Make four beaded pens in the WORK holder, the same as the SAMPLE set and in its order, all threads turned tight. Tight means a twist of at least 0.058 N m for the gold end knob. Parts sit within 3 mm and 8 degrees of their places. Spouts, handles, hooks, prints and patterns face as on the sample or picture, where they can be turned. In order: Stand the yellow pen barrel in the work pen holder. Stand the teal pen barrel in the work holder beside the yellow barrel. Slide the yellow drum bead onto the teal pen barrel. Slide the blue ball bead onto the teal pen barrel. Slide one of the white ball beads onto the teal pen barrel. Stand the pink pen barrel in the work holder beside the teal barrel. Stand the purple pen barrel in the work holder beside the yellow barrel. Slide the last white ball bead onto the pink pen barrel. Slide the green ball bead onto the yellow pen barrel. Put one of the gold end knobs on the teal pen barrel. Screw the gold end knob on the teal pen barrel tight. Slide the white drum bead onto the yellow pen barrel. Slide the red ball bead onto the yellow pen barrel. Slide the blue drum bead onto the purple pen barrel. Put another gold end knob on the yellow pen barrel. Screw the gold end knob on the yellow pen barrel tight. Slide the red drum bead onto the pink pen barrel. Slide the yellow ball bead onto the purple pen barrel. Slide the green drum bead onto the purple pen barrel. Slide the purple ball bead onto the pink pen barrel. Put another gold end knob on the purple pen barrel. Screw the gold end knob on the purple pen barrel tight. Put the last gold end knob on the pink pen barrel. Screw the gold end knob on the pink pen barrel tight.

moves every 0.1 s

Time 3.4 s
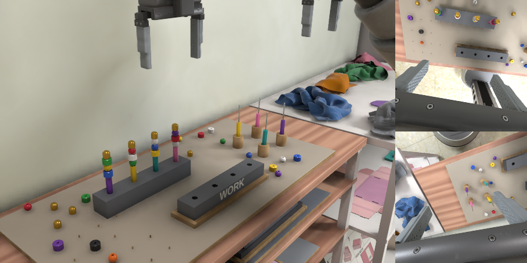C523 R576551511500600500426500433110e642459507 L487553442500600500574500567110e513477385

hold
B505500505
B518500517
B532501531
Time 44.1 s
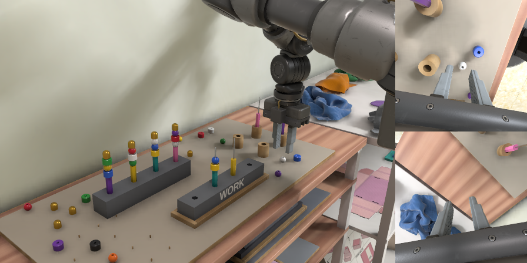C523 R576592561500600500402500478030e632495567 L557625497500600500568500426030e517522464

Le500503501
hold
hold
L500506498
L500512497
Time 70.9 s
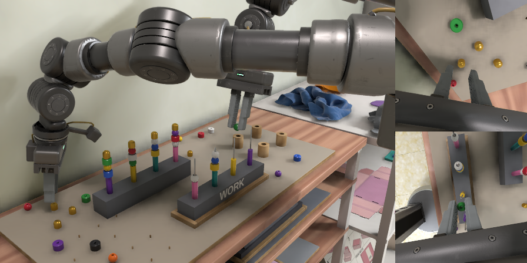C523 R521595462483596478421500561015e576516519 L421625443487599498513500401029e485541418

L500500501500500501500
R500500499
hold
hold
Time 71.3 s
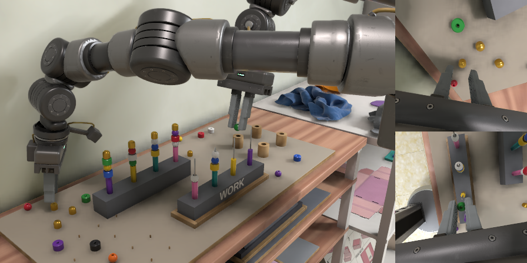C523 R521595462483596478421500561015e576516519 L421625443486599498513500401029e485541418

hold
R497501497 L501505500
R495503494 L502511499
R496505495 L502514499
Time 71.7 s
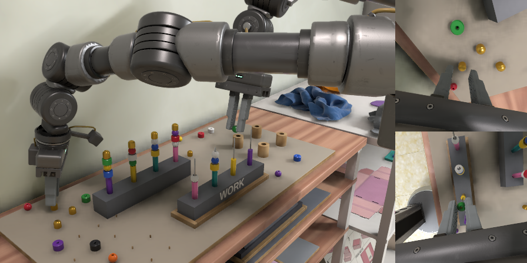C523 R519595460483596478421500561015e576517517 L421628443486599498513500401029e485542418

R498506498 L501514499
R500507501 L500510501
R501507501 L500506501
R501506501
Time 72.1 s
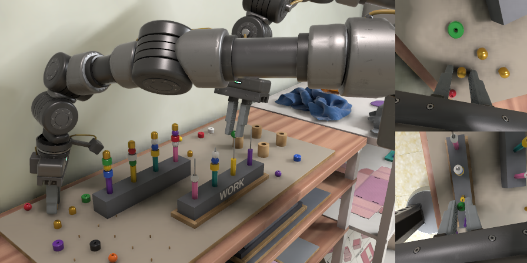C523 R519598460483596478421500561015e575519517 L421632443486599498513500401029e485545419

R501507500
R500511499
R500516500
R500517500
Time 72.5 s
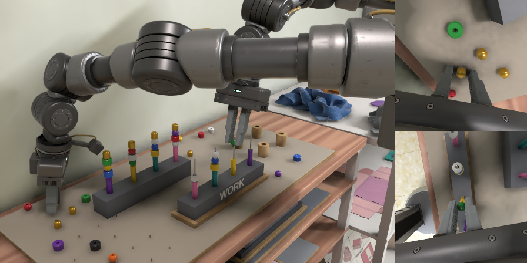C523 R519604460483596478421500561015e574522517 L421632443486599498513500401029e485546419

R501517500
R501518500
R500517500
R500510500
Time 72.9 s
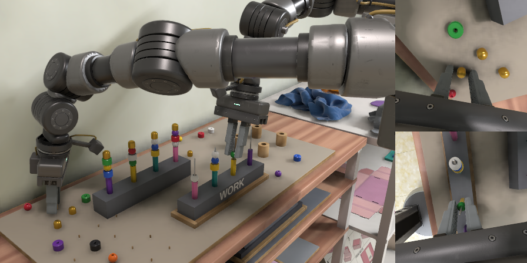C523 R519611460483596478421500561015e573527517 L421632443486599498513500401029e485546419

R500504500
R501501500
hold
hold
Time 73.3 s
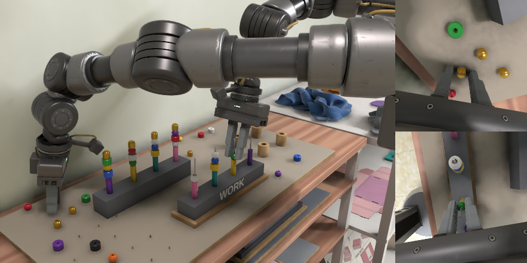C523 R519612460483596478421500561015e573528517 L421632443486599498513500401029e485546419

R500500500500500499511 L500500500500500500481
hold
R500500500500500500500
hold
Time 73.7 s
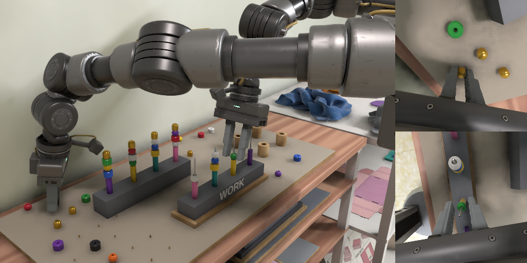C523 R519612460483596478421500561026e573528517 L421632443486599498513500401015e485546419

hold
hold
R500499500 L501498500500499500495
R500490500 L501489500500498500500
R500479501500501500507 L503478498500495500500
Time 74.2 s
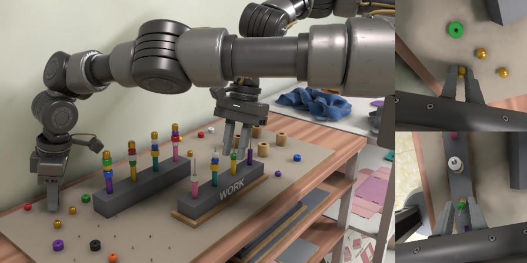C523 R519610460483596478421500561026e573527517 L421631443486599498514500401014e485544418

R500469504499503501500 L510469493500491500500
R500464510498504501500 L519463488500488500500
R497472526498505501500 L529462483500486500500
R495484542499506501500 L538463481500484499500e500466449
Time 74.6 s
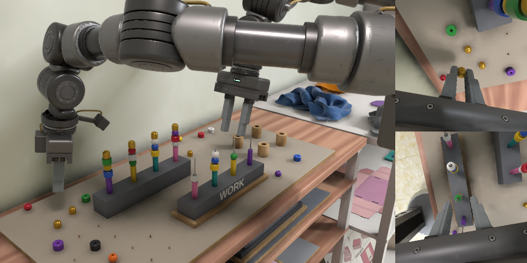C523 R519597466481595477424500565033e577519522 L428616438486599496531501405014e482532402

R494498550498507501500 L543468482500484499500e504467455
R494506552498507502500 L548473484499484499500e507467463
R494511552498506502500 L551476488499483499500e509470469
R494513550499506502500 L553478491500483499500e509473477
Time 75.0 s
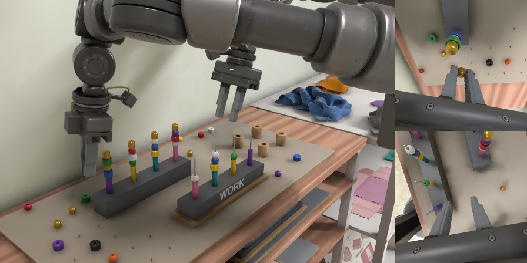C523 R516598487476594477431500572033e583521537 L448604431487599493552501415014e485518385

R494516549499507502500 L554480495500483498500e510473484
R493517549499507502500 L555481500500484498500e510473492
R493519550498506502500 L555483505499484499500e509473502
R494519550498506502500 L555485510499483499500e508476509
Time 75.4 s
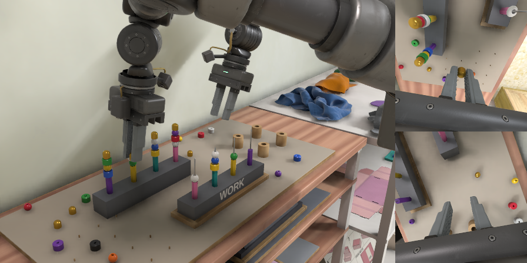C523 R514606508472593477438500579033e590527548 L470595430489599491571501430014e489507380

R495520549499507502500 L554487516499483498500e505482516
R494521548499507502500 L553489521500483498500e505483525
R493522546499506502500 L551493526500483499500e507478534
R493522546499506502500 L549496529500484499500e508479540
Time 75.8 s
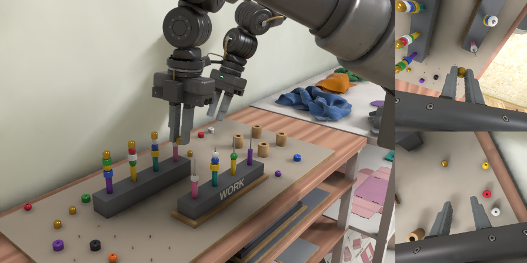C523 R512615529467592478446500584033e594534555 L493591437492599488586501449014e492498390

R495521543499506502500 L543501531500485499500e506488542
R496519537499506502500 L535506529500487499500
R496517526500504502500 L524512521500490498500
R497512516500503501500 L513513512500493499500
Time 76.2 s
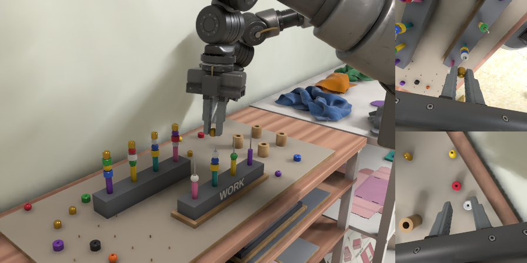C523 R511623545463591480452500588033e596541557 L508593448495599487594501466014e494496406

R498506507 L505509505500496499500
hold
hold
hold
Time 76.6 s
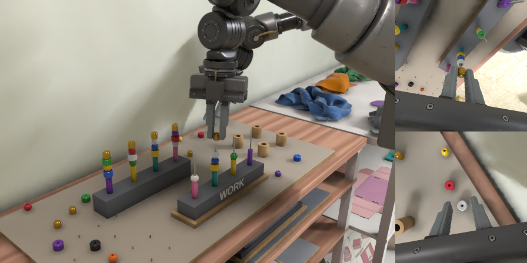C523 R511625547463591480454500589033e596542557 L509595449496599487595500470014e493497408

hold
L499501498
L498502496
L498504496
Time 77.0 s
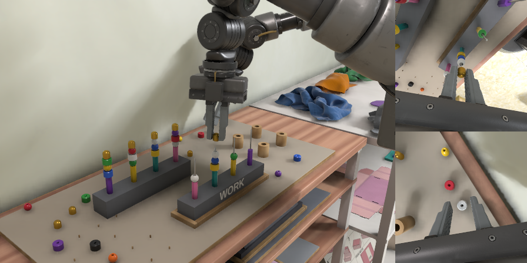C523 R511625547463591480454500589033e596542557 L509595449496599487595500469014e493498407

L499505498500500501500
L500505500
L500505501
L500506500
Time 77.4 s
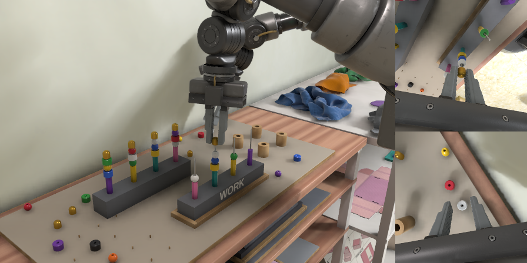C523 R511625547463591480454500589033e596542557 L508597449495599486595500469014e492499408

L500506500
L500506500
L500505499
L501505499
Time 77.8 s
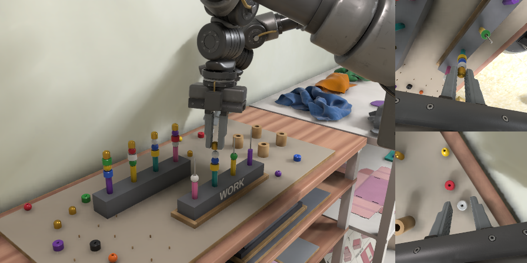C523 R511625547463591480454500589033e596542557 L508600448495599487595500469014e492501409

hold
L500501500
L500500500
hold
hold
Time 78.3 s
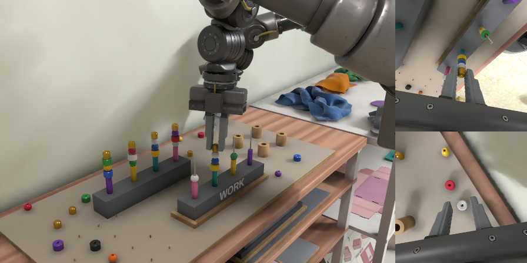C523 R511625547463591480454500589033e596542557 L509601448495599486595500469014e491501409

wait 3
L500500500500500500510
L500500500500500500509
hold
hold
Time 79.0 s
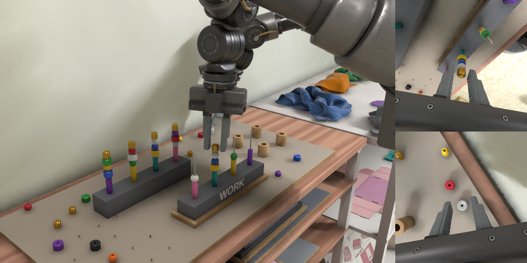C523 R511625547463591480454500589033e596542557 L508601448495599486595500469023e491501409

L500500500502500499500
L500500501509500497500
L500501502514500496500
L500501500510500497500
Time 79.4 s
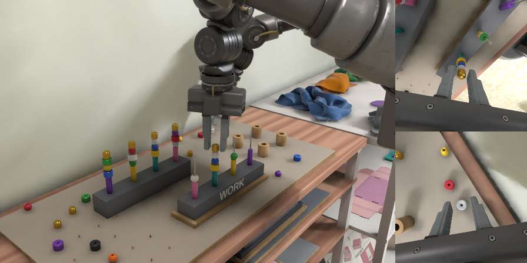C523 R511625547463591480454500589033e596542557 L508601449499600497595500469023e489504400

hold
L501499502
hold
hold
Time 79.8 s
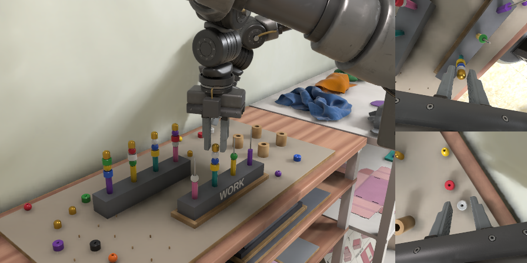C523 R511625547463591480454500589033e596542557 L509601449500600500595500469023e489505397

hold
L499500498
L500500499
hold
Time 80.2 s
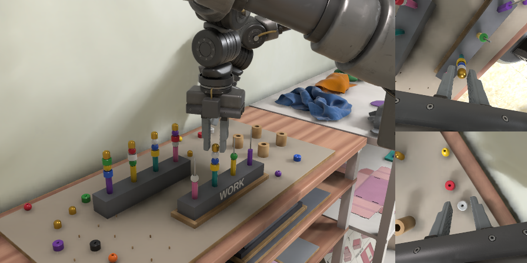C523 R511625547463591480454500589033e596542557 L508601449500600500595500469023e489505397

hold
L500500499
L500500499500500500486
L500500500500502500500
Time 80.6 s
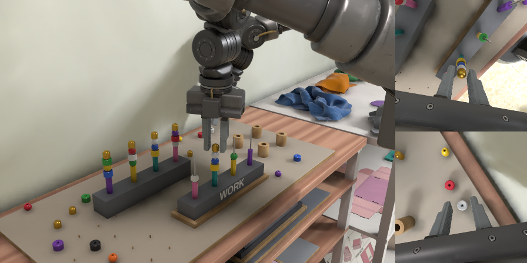C523 R511625547463591480454500589033e596542557 L508601448500600500595500469019e488505397

L501500500500504500500
L501500500500513500500
L500500500500524500500
L500500500500537500494e501498502
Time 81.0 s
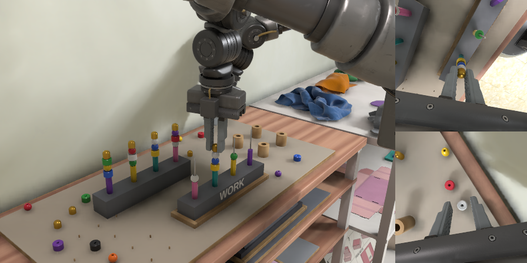C523 R511625547463591480454500589033e596542557 L509601448500600500587500451014e488505397

L500500500500546500500
L501500500500551500500
L501500500500553500500e501499501
L500500500500554500500
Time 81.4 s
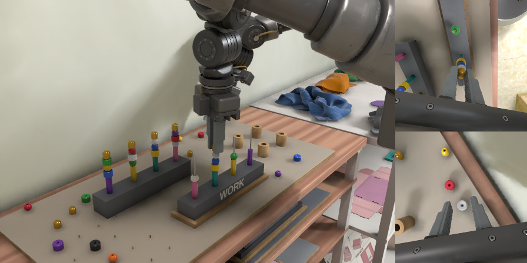C523 R511625547463591480454500589033e596542557 L509601449500600500533500406014e489504397

L500500500500554500500
L500500499500554500500e501498500
L500500499500554500500
L500500500500553500500
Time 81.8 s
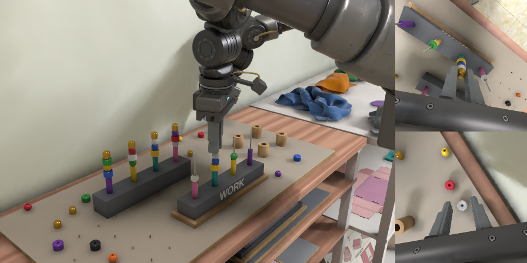C523 R511625547463591480454500589033e596542557 L509601448500600500455500411014e489504397

L500500500500554500500e501498502
L500500500500553500500
L500500500500553501500
L500500499500554501500
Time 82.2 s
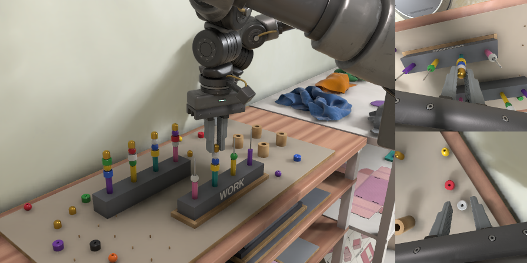C523 R511625547463591480454500589033e596542557 L509601449500600500405500470014e489504398

L500500499500553500500e501498501
L500500500500553500500
L500500500500553500500
L500500500500554500500e501499501
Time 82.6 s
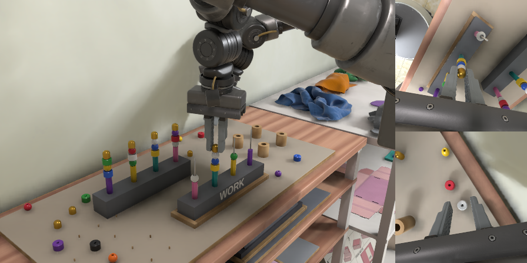C523 R511625547463591480454500589033e596542557 L509601448500600500411500546014e489504397

L500500500500554500500
L500500500500553501500
L500500500500553500500e501498501
L500500500500554500500
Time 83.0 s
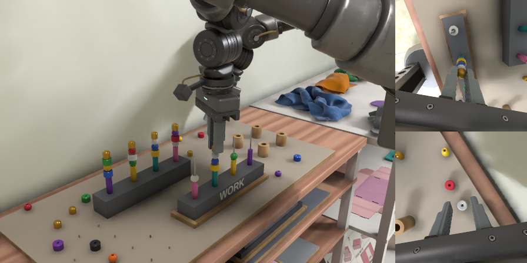C523 R511625547463591480454500589033e596542557 L509601448500600500471500596014e489503398

L499500500500553500510
L500500500500542500509
L500500500500525500500
L500499500500498500500e501497500
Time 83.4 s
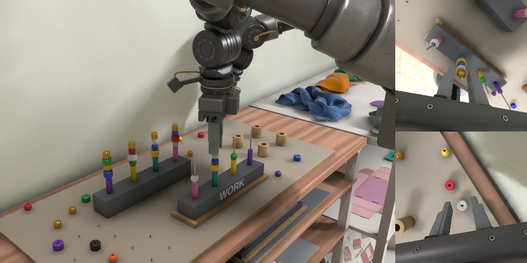C523 R511625547463591480454500589033e596542557 L509601448500600500530500595023e489503398

L500499500500468500500e502497502
L500500500500450501500
L500500500500446500500
L500500500500445500500
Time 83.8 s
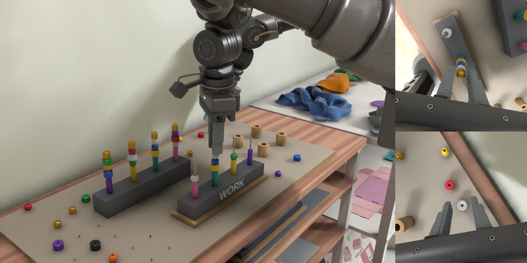C523 R511625547463591480454500589033e596542557 L509601449500600500471500596023e489503398

L500500500500445500500e500499500
L501500500500445500500
L501499500500445500500
L500500500500445500500e500500500
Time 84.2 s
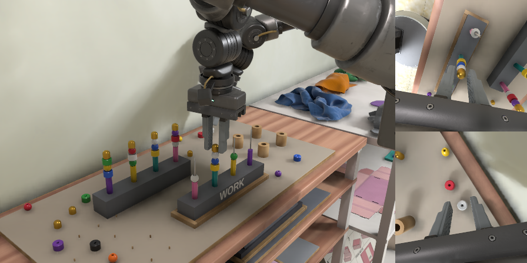C523 R511625547463591480454500589033e596542557 L509601448500600500410500544023e489504398

L500500500500446500500
L500500500500445501500
L500500500500446501500e500500500
L501500500500445500500
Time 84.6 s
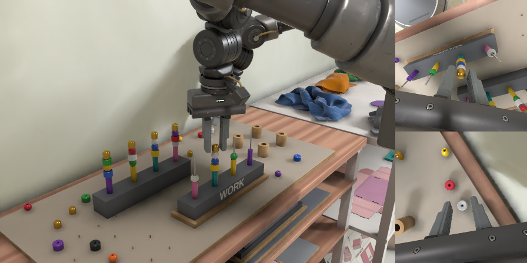C523 R511625547463591480454500589033e596542557 L508601448499600500406500465023e489504398

L501500500500445500500
L500500500500445500500e499501499
L500500499500446500500
L500499500500446500500e500499499
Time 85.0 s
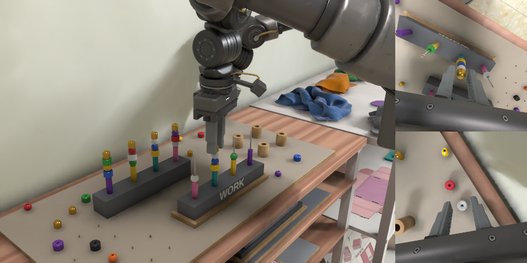C523 R511625547463591480454500589033e596542557 L509601448500600500461500408023e489504398

L500500500500446500500
L500500500500445500500e500499500
L500500500500445500500
L500500500500446500500
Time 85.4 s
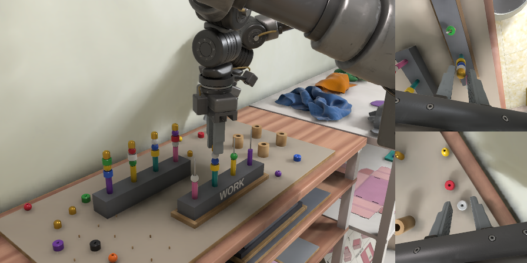C523 R511625547463591480454500589033e596542557 L508601448500600500539500408023e489504397

L501500500500445500500e500500500
L500499500500446500500
L500499500500445500500
L501500500500445500500e501499501
